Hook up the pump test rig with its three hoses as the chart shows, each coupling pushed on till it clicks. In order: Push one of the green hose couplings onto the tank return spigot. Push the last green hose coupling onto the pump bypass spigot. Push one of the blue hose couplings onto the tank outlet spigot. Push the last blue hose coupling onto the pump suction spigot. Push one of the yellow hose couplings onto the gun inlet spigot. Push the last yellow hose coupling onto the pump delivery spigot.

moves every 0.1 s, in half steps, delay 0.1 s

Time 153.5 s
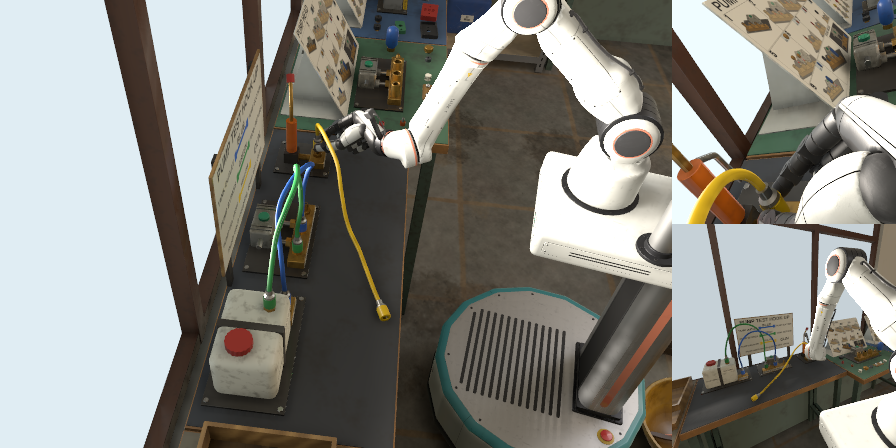C546 R500761574416554510514504599006t525548676i523585678m510564589r486561580l469559572e593635526

R502510500t501526490
R502504500
hold
hold
hold
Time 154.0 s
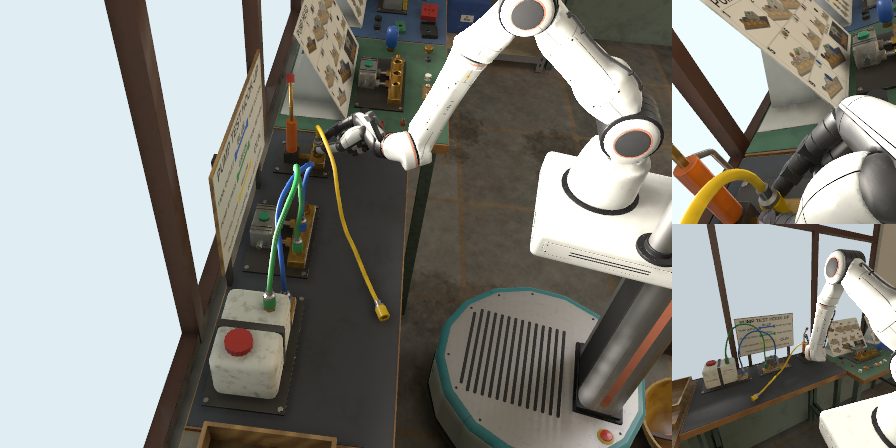C546 R500762574416554510514504599006t524548676i523585678m510564589r486561580l469559572e592636526

hold
hold
R502498500t501520494i502479493
R500494500t500507498i500493498
R500492500502500500500t500499500i501500500
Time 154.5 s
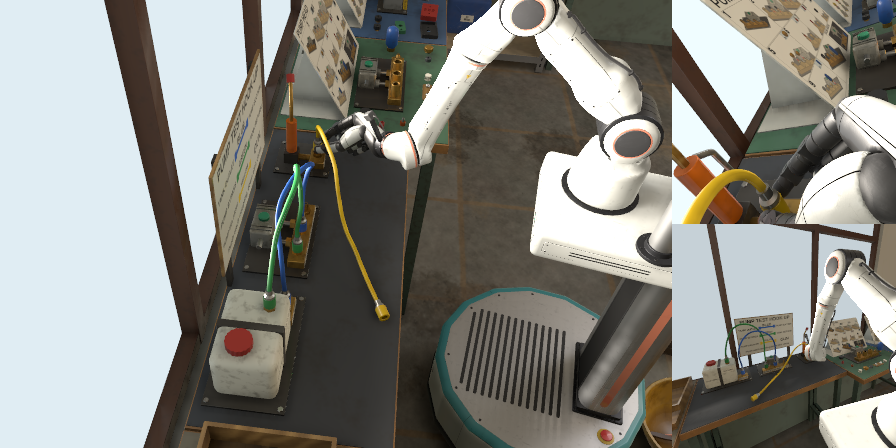C546 R500761574416554510514504599007t523547676i522586678m510564589r486561580l469559572e592636526

R500486500506498499500t501499500i501501500
R500480500508498498500t502499500i501502500
R500476500510498500500t502499500i500502500
R500478502510498500500t501498500i499503500
R500484502508498500500t501498499
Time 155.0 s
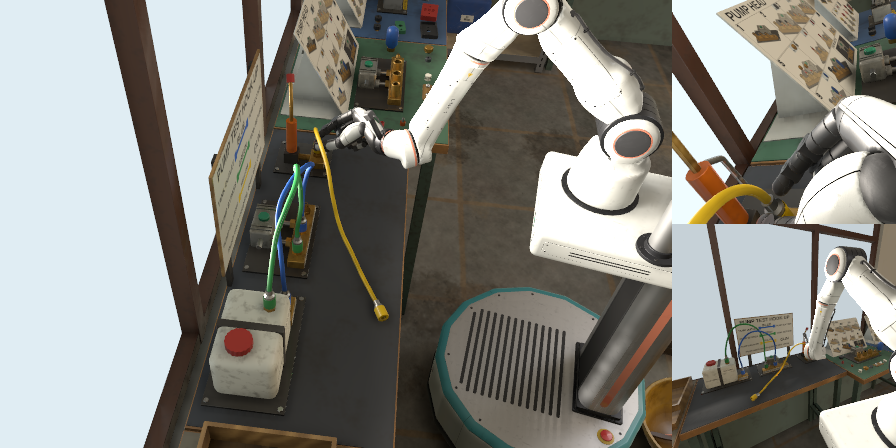C546 R499757574417554512512496599012t524543677i523589678m510564589r486561580l469559572e594634525

Ri500501500
R502498500
R502498500500500500500
Rt498500501i499501500m500498507r500500504l499499502
Rm499499508r501496508l500497508
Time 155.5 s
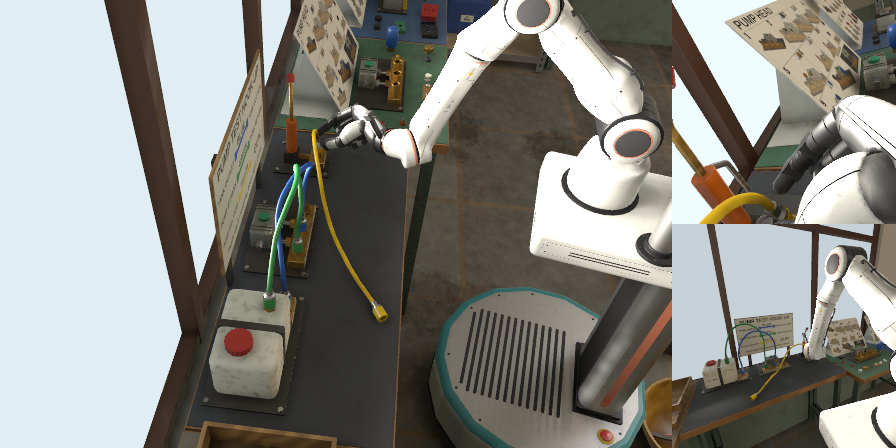C546 R499756574417554513512494599014t524542676i523590678m510563591r486561581l468559573e594634525

Rt497500501i499497500m499499515r501496513l501496512
Rt498505500i499495500
R500498500i500494500r499500505l501500504
Rt500501500i501494500
R500500502i501494500
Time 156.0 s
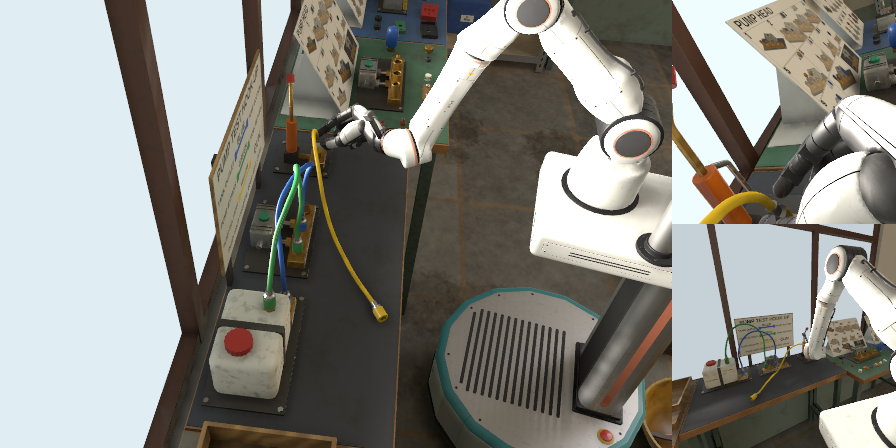C546 R499756574417554513512494599008t521544677i522585678m509562605r486557594l470556585e594634525

Ri500494500
Ri500494500
Ri501494500
Rt500508498i501493498m500500499
Rt501520494i503483493m500500496r500500497l501500497
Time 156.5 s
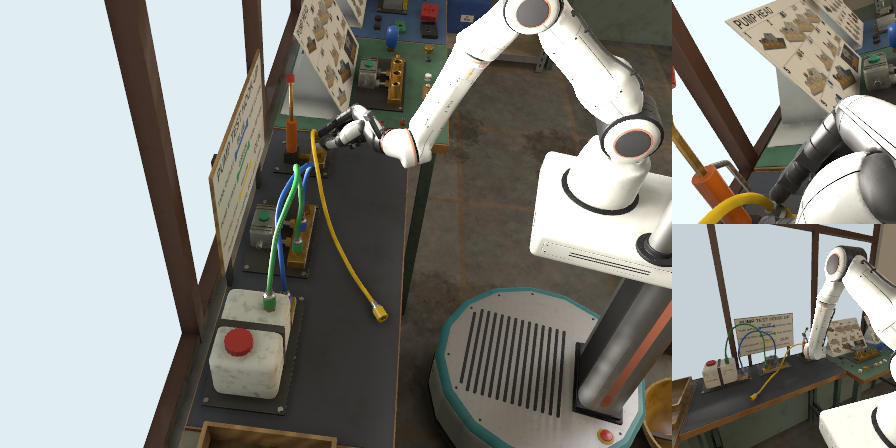C546 R499756574417554513512494599006t521543677i523578679m509562605r486557594l470556585e594634525

Rt503532489i505473487m500499495r500500496
Rt504534488i506470485m500500495r500500496l501501496
R502500500i506469486m500500495r500500496l501501496
R502504502m500500496r500500496
R504512501m500500496r500501496l500501497
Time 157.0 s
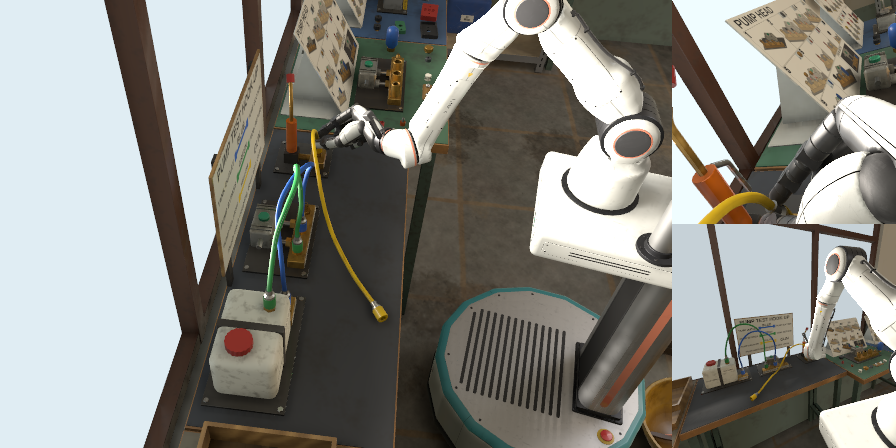C546 R499756574417554513512494599003t522546676i523577678m509562597r486557587l470557579e593635525

R506518501m500500496r500501496l500501497
R506524499t502532488m500500496r500501496l500501497
R505528497m500500496r500501496l500501497
R505528495m500501496l500501497
R505526495i506468485r499502498
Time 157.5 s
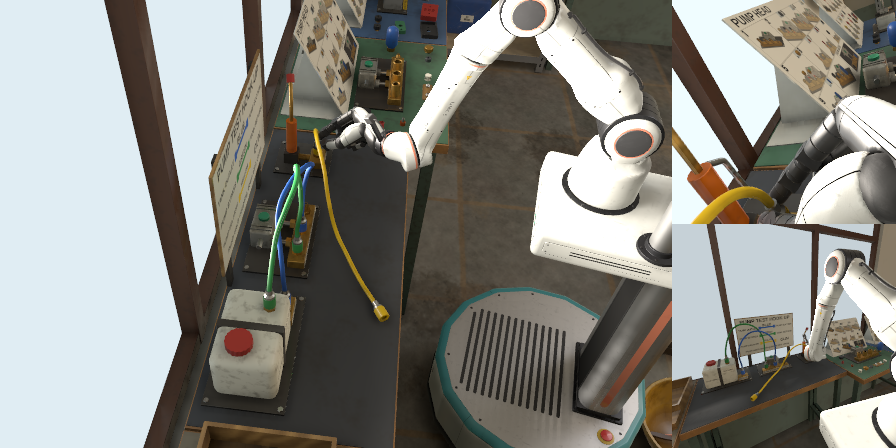C546 R499758575416553514512494599002t524547676i523578678m509563591r486559581l469559574e592637526

R505522493
hold
Rm500501499r500502499
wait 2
R503512493
R501506494
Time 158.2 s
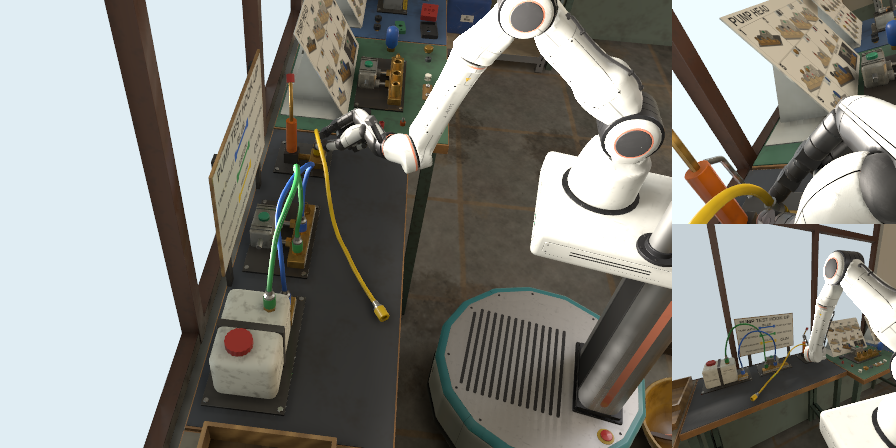C546 R499758574416553514512494599003t525547676i524579679m509564589r486561580l469559572e592637525

R499498494
R499492494
R499492494
hold
hold
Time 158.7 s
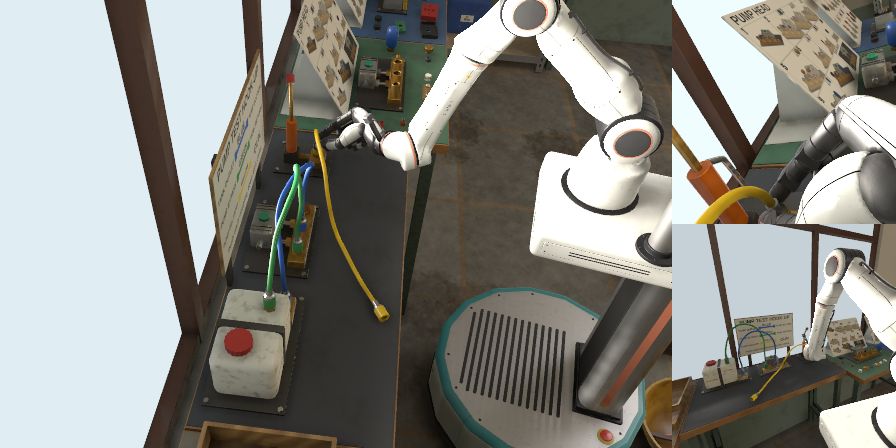C546 R499758574417554513512494599003t523548676i524579679m509564589r486561580l469559572e593635525

hold
hold
R502498500500500500500
hold
Rt503531488
hold
R502498500
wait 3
Rt502526491i504474489
Rt501510498i501490497
Rt500499500i500501500
Rt500499500i500501500
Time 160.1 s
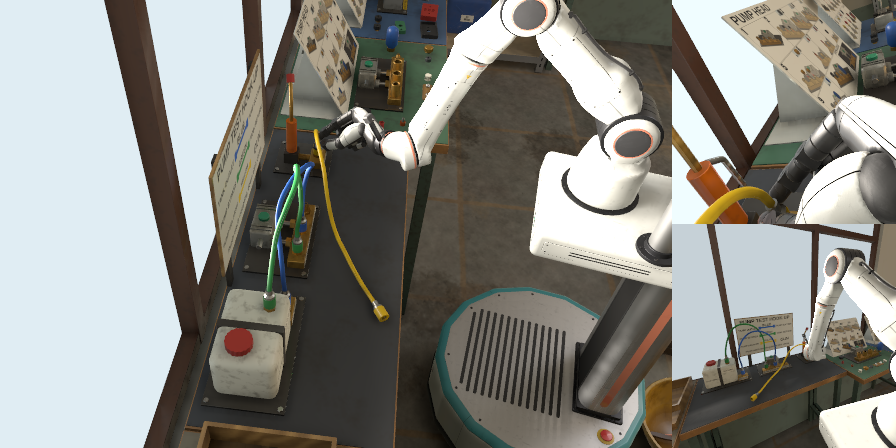C546 R499758574417554514512494599004t523546677i523579679m509564589r486561580l469559572e593635525

Rt500499499i500501499
Rt500498500i500501500
Rt500495500i499505500m500499502r500499501l500499501
Rt499491500i498515499m500497505r500497504l500500504
Rt499493500m500496508r501495506l500498504
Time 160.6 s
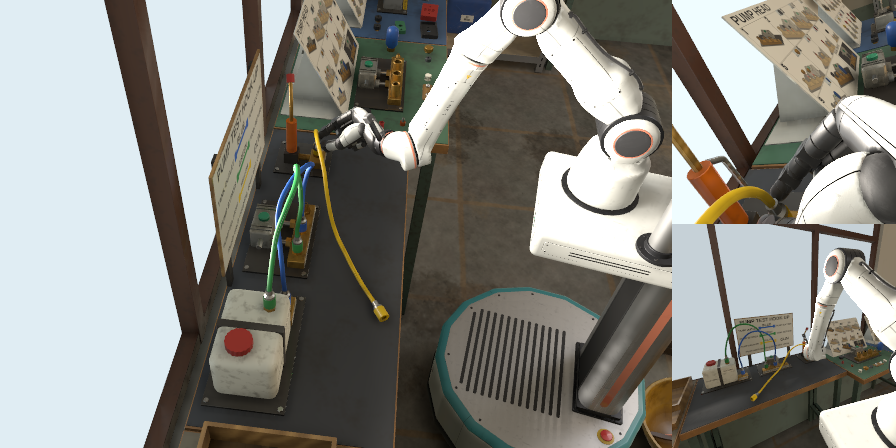C546 R499758574417554513512494599014t523540676i523587678m509563592r486560581l469558574e593635525

Rt499497500i499508499m500499509r500498509l501498508
Rt499502500i499501500m500500506
Rr499500503l500501504
Rm500500503r500500503l501500502
R503496497m500500503r500500503
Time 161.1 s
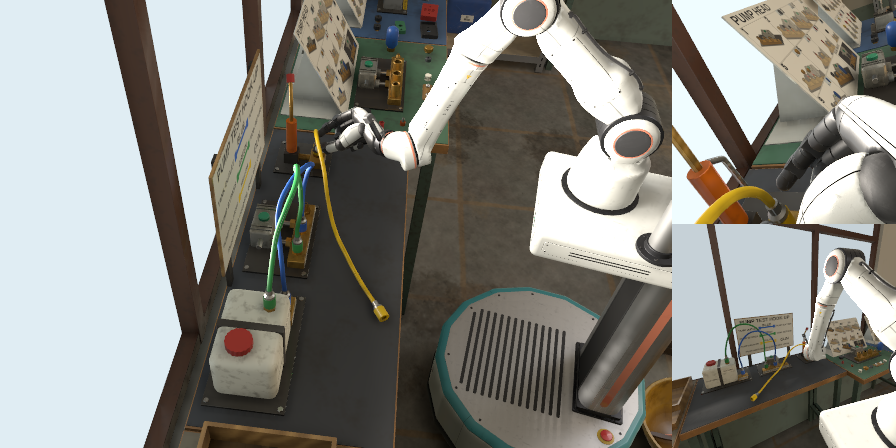C546 R499758574417554513512494599019t521538676i521596678m509561600r486557590l469557582e593635525

R509494494m500500503r500500503l501499501
R519492494500498500500m500501503l500499501
R529492494l500499501
R538490496i500499500m499501502
R540486496
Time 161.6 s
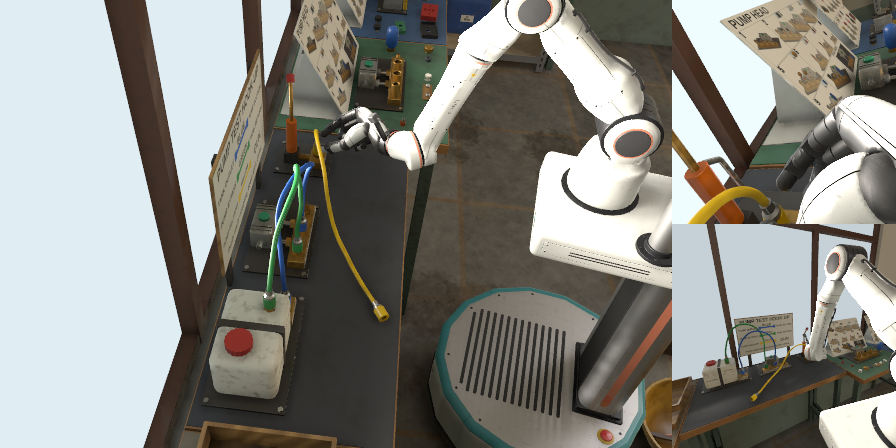C546 R504756573417554513511494599019t521539676i521595678m509561604r486557594l469555584e595632524

R530488496
R520492498
hold
R504498501
hold
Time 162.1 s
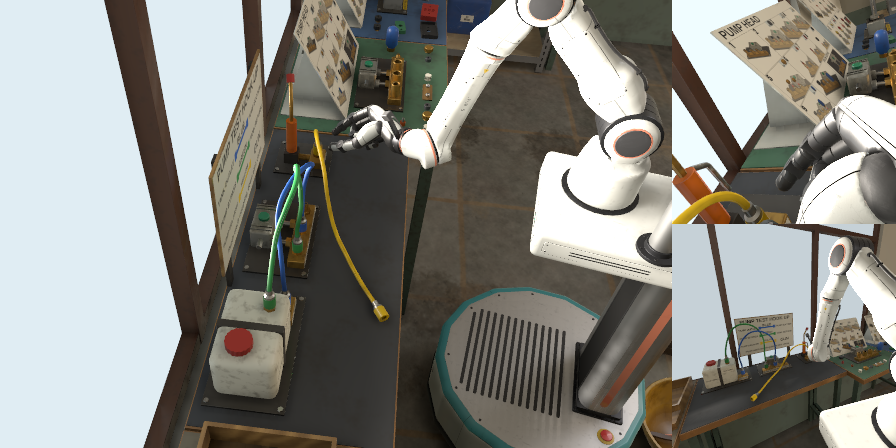C546 R509754572417554513511494599019t521539676i521595678m509561605r486557594l469555584e598630524

hold
R502498500i501499500
R503498497500498500500
R506498489500490500500i500499500
R510498481502484498500
R515498474503476495500
R517498466503468495500
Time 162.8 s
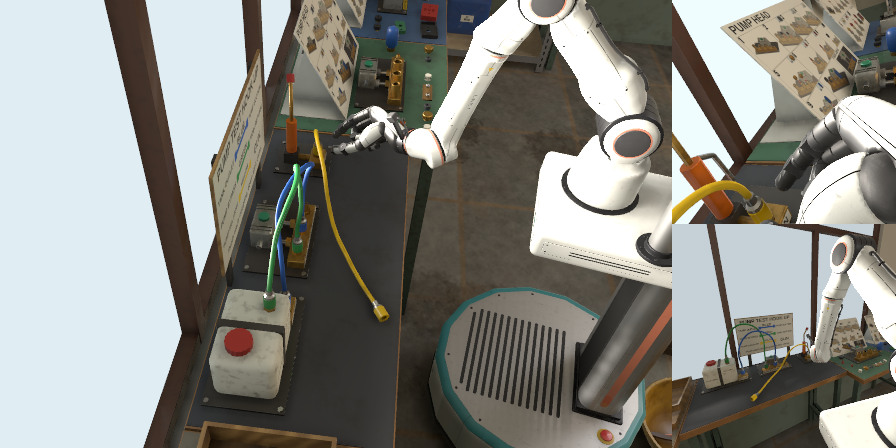C546 R511755568417556504500493600018t521539676i522595678m509561605r486557594l469555584e600628525

R520498461501466494500
R520498461501464494500
R520498459501462494500
R520500459501464494500
R520498457503464493500
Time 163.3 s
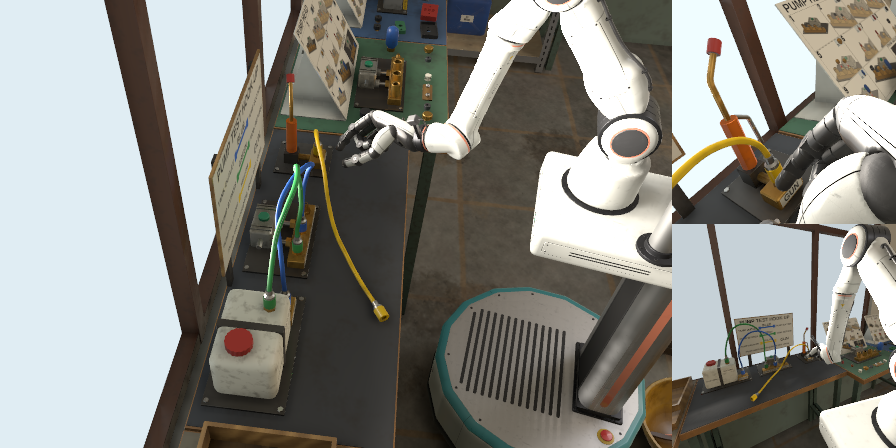C546 R516755555423561479468492594018t521539676i522595678m509561605r486557594l469555584e606624530

R521498457503464495500
R521496457501462496500
R521498457501464496500
R523498456503464495500
R525496452503464495500
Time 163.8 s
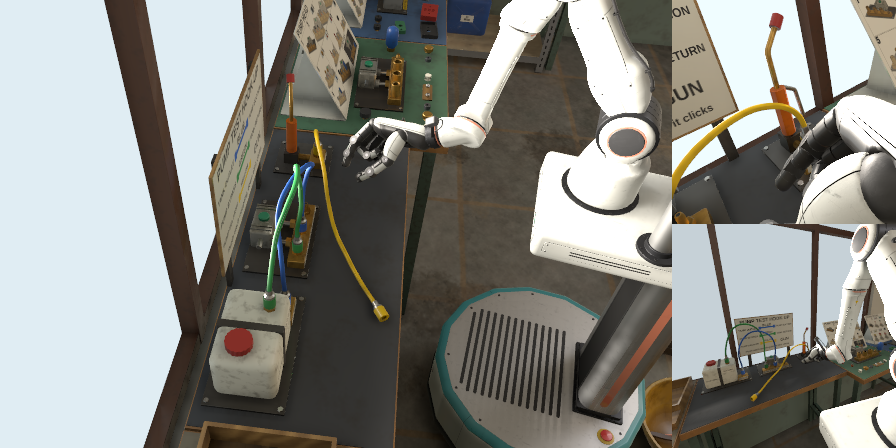C546 R522755542437566458439491579018t521539676i522595678m509561605r486557594l469555584e612621533

R522496450503464495500
R524498448503462495500
R523496446503462495500
R521496444505464495500
R520496441505464495500
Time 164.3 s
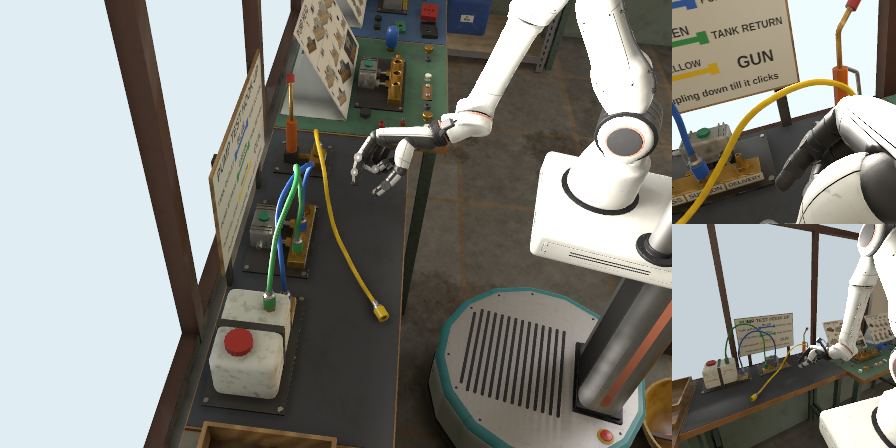C546 R529755525459571443415492551018t521539676i522595678m509561605r486557594l469555584e616619534

R519496435505464495500
R515496434507464496500
R512498430507464496500
R509498427507464496500m499500500
R507498425507464496500i500499500
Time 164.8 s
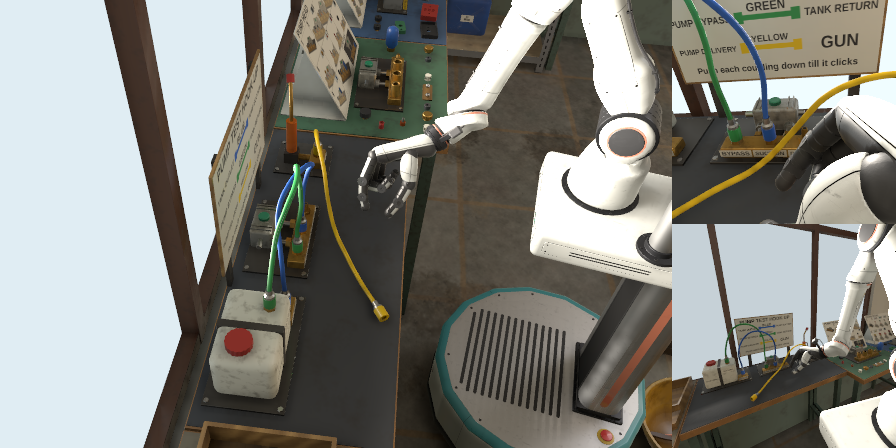C546 R533756508479576438403493524018t521539676i522595678m508561605r486557594l469555584e616618529

R500498424507464496500
R498498423505466497500
R496500421506466499500
R496500421508466498500
R491502418508466498500i501500500m499501501
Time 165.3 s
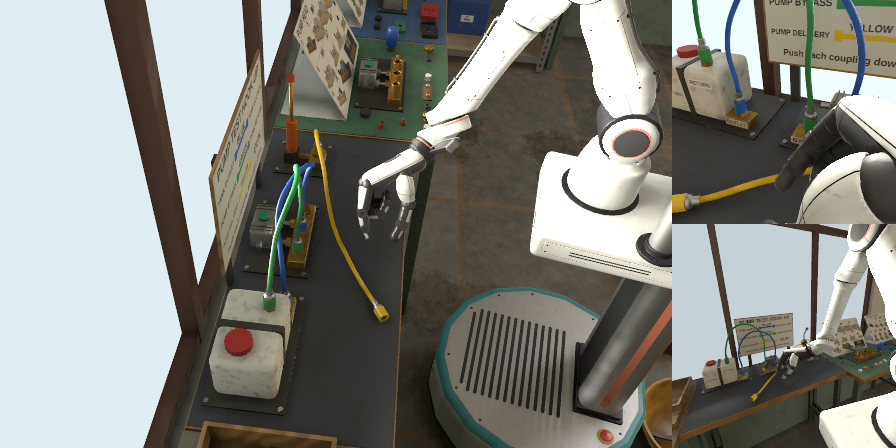C546 R534756487502581441400496491018t521539676i522595678m508561605r486557594l469555584e613618522

R489504419508466498500
R489504420508466498500
R490502424506470499500
R493500438504476499500i501500500
R496500452504482501500m499500500
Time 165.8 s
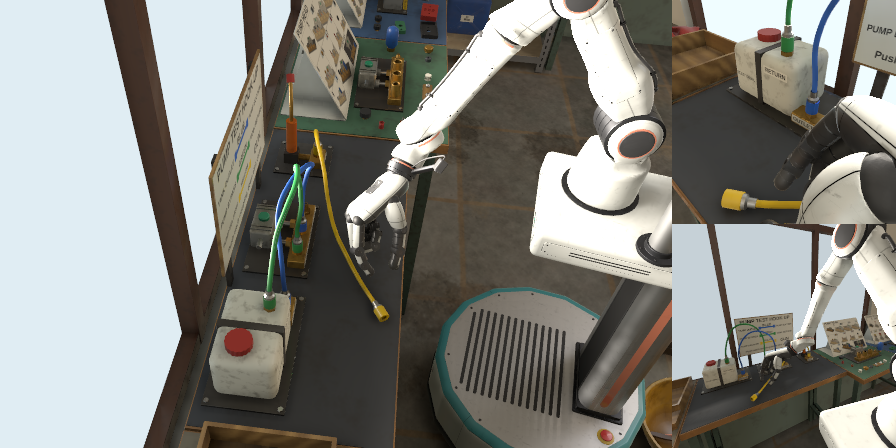C546 R532758467520584450407500463019t521539676i524595678m507562606r486557594l469555584e607622515

R496498472502490502500
R498498490
R502498500
R502498502498500500500
Ri501500500
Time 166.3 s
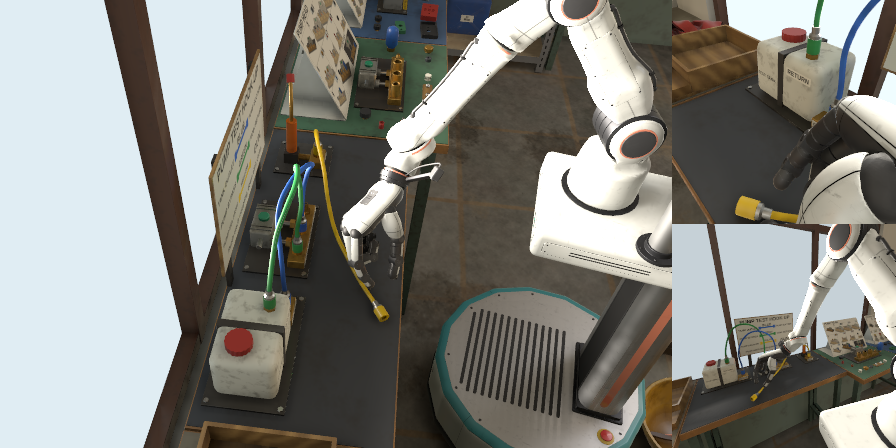C546 R532758463522585452409500458019t521539676i525595678m506562606r486557594l469555584e606623513

hold
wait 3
R504496501
Ri499500500
hold
hold
